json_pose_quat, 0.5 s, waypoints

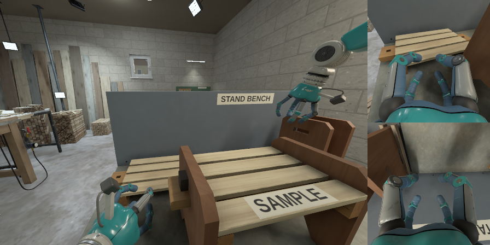R 292 -664 224, 30 -7 -95, 89 37 25, 56, tips 0 -35 123, 34 0 123, 0 34 123, -34 0 123. L 413 -109 65, 69 -68 -26, -36 -63 68, 41, tips 0 28 123, 27 0 123, 0 -27 123, -27 0 123. Base. Head -35 15. Camera 152 -54 327, 79 -56 -26, -58 -81 0
{"right": {"position": [0.292, -0.664, 0.224], "rotation": [0.144, 0.560, 0.814, 0.057], "gripper": 0.056, "thumb": [0.000, -0.035, 0.123], "index": [0.034, 0.000, 0.123], "middle": [0.000, 0.034, 0.123], "ring": [-0.034, 0.000, 0.123]}, "left": {"position": [0.413, -0.109, 0.065], "rotation": [0.429, 0.793, 0.005, 0.433], "gripper": 0.041, "thumb": [0.000, 0.028, 0.123], "index": [0.027, 0.000, 0.123], "middle": [0.000, -0.027, 0.123], "ring": [-0.027, 0.000, 0.123]}, "base": [0.000, 0.000, 0.000], "head": [-0.619, 0.263]}

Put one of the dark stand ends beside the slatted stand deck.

{"right": {"position": [0.246, -0.763, 0.242], "rotation": [0.182, 0.554, 0.811, 0.030], "gripper": 0.058, "thumb": [0.000, -0.036, 0.123], "index": [0.036, 0.000, 0.123], "middle": [0.000, 0.036, 0.123], "ring": [-0.036, 0.000, 0.123]}, "left": {"thumb": [0.000, 0.028, 0.124], "index": [0.027, 0.000, 0.124], "middle": [0.000, -0.027, 0.124], "ring": [-0.027, 0.000, 0.124]}}
